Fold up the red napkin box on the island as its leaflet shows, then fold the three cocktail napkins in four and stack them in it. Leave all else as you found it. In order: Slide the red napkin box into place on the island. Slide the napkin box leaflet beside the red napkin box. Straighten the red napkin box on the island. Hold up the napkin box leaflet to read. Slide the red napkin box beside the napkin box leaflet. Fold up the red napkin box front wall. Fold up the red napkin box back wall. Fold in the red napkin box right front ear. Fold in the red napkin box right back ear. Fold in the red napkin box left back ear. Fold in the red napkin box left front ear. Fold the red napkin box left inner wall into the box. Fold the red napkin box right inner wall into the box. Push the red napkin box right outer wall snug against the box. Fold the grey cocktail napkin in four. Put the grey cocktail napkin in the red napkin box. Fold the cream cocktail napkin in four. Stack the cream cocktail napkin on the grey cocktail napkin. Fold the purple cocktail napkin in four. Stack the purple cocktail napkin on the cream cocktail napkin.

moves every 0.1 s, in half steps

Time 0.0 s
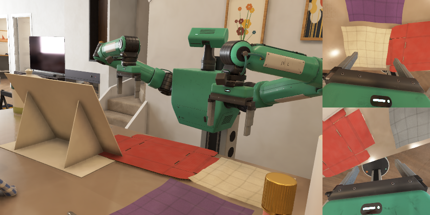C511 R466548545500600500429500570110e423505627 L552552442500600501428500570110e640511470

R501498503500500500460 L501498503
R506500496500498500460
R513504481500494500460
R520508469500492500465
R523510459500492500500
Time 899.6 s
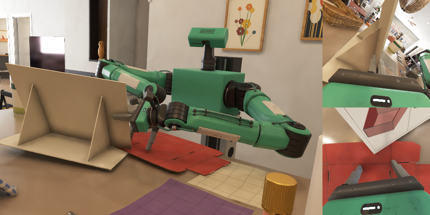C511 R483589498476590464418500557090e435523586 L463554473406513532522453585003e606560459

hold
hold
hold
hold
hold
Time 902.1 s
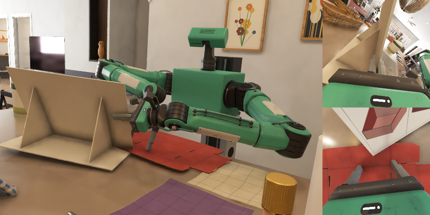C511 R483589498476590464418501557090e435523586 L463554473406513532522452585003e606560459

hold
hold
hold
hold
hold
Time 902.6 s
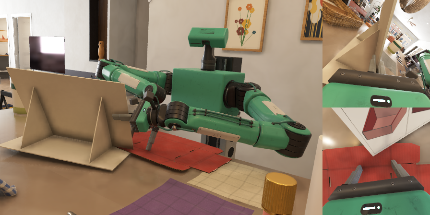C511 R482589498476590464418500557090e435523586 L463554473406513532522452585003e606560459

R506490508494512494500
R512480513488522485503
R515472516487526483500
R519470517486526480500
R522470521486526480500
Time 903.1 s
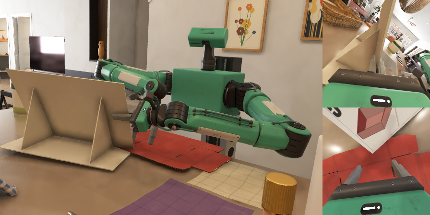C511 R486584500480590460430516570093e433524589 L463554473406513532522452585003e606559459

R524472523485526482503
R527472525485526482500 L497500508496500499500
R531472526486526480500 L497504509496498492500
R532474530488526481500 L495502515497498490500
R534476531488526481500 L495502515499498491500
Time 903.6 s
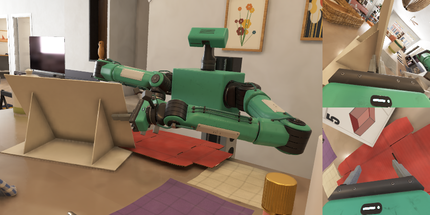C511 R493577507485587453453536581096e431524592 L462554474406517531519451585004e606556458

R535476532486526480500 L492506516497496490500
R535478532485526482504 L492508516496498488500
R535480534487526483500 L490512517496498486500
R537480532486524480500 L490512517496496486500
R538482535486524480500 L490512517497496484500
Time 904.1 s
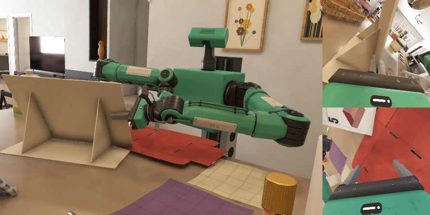C511 R503571515488583446481552583100e430525592 L460555478407522530515449585003e604550457

R540484536486526480500 L490512517498496482500
R538486535487526483500 L490514516498496482500e481446500
R538486535487526483504 L492516516500496483500
R538490535488526481500 L490518516500496481500
R537492534486526480500 L490518517500496481500
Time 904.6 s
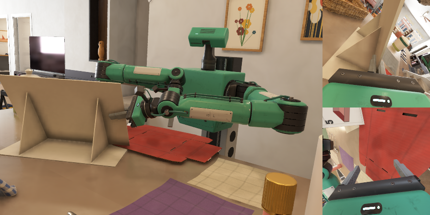C511 R513568524488578438511563577104e433526588 L458556482409530528509448585002e600540457

R537494532486526480500 L490520517502496482500
R537498532487526483500 L490522516502496482500
R535502532487526483500 L493524514502494482500
R532504530486526480504e526508469 L493526514502496482500
R530508530487524483500e527506467 L492526510
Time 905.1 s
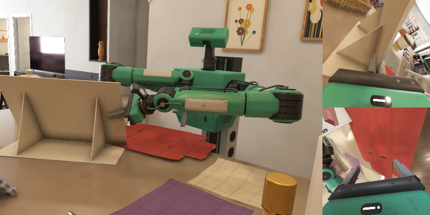C511 R523568532485572432540567562106e439528579 L456557486411538526502447585003e596532458

R527512526490518486500e532494471 L493526508
R524520521494510492500e526494475
R519524519e521486482 L495526507
R510526514e517492489
R506526508500500500500
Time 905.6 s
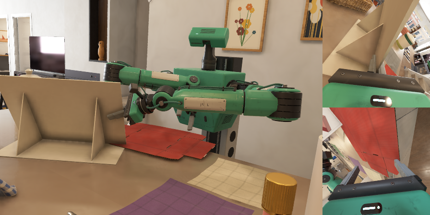C511 R529573537484570430549567555108e446526573 L456558486412539526502447585004e596532458

R501516504
hold
hold
R499500502
hold
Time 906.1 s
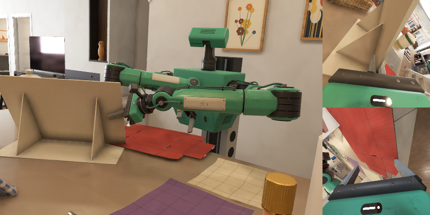C511 R529575538484570430550567555108e446527572 L456558486412540526501448585004e596531458

hold
hold
hold
hold
hold
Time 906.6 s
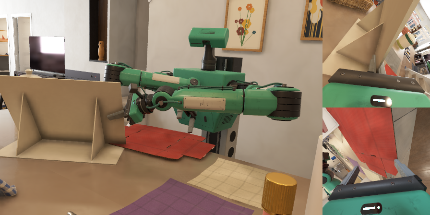C511 R529576538484570430550567555108e447527572 L456558486412540526501448585004e595531458

hold
hold
hold
hold
hold
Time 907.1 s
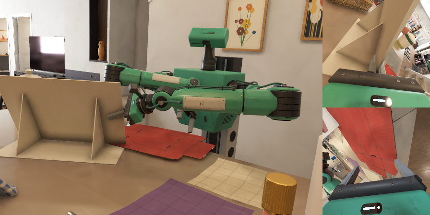C511 R529575538484570430550567555108e447527572 L456558486412540526501448585004e595531458

hold
hold
hold
hold
hold
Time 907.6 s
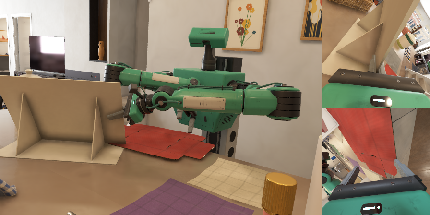C511 R529575538484570430550567555108e447527572 L456558486412540526501448585004e595531458

hold
hold
hold
hold
hold
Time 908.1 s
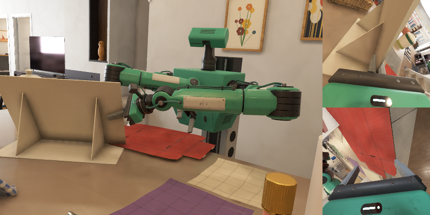C511 R529575538484570430550567555108e447527572 L456558486412540526501448585004e595531458

hold
hold
hold
hold
hold
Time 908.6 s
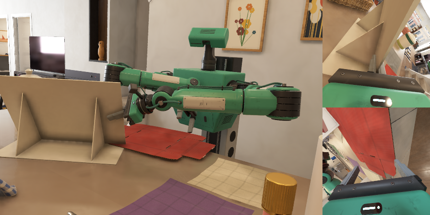C511 R529575538484570430550567555108e447527572 L456559486412541526501448585003e595531458

hold
hold
L497518503
hold
hold
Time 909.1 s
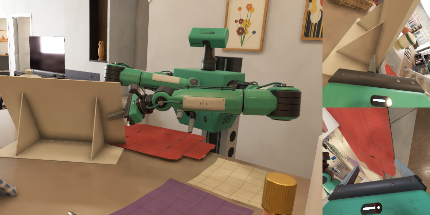C511 R529575538484570430550567555108e447527572 L456559486412541526501448585004e595531458

hold
hold
hold
hold
hold
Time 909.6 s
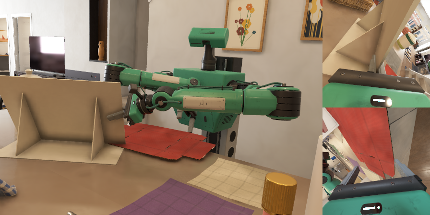C511 R529575538484570430550567555108e447527572 L456559486412541525501448585003e595531458

hold
hold
hold
hold
hold
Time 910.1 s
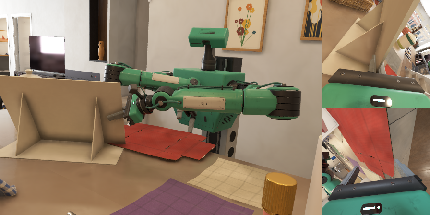C511 R529575538484570430550567555108e447527572 L456559486412541525501448585003e595531458

hold
hold
hold
hold
hold
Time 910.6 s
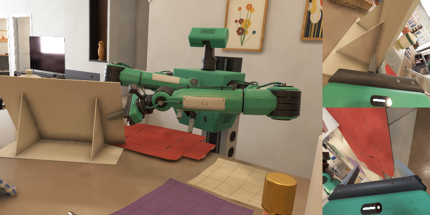C511 R529575538484570430550567555108e447527572 L456559486412541525501448585003e595531458

hold
hold
hold
hold
hold
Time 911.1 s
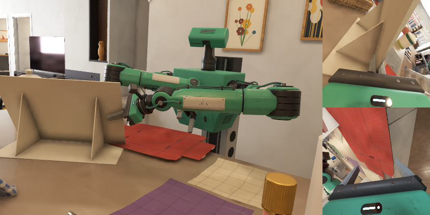C511 R529575538484570430550567555108e447527572 L456559486412541525500448585003e595531458

hold
hold
hold
hold
hold
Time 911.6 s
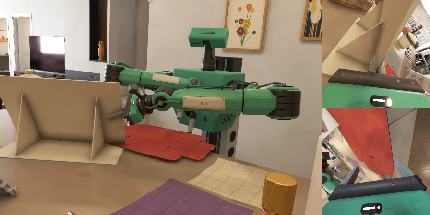C511 R529575538484570430550567555108e447527572 L456559486412541525500448585003e595531458

hold
hold
hold
hold
hold
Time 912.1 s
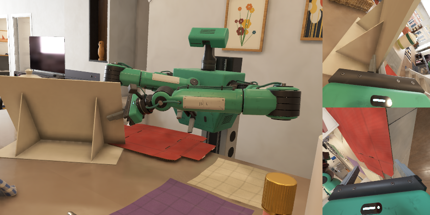C511 R529575538484570430550567555108e447527572 L456559486412541525500448585003e595531458

hold
hold
hold
hold
hold
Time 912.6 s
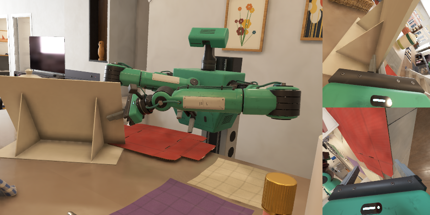C511 R529575538484570430550567555108e447527572 L456559486412541525500448585003e595531458

hold
hold
hold
hold
hold
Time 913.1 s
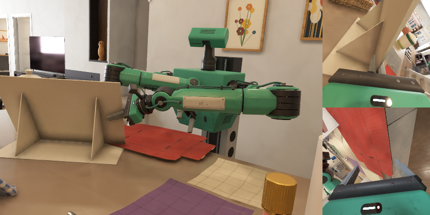C511 R529575538484570430550567555108e447527572 L456559486412541525500448585003e595531458

hold
hold
hold
hold
hold
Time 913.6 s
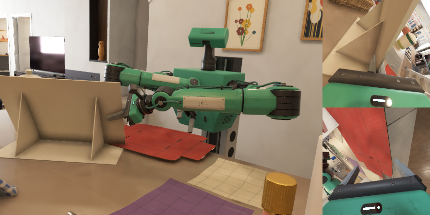C511 R529575538484570430550567555108e447527572 L456559486412541525500448585003e595531458

hold
hold
hold
hold
hold
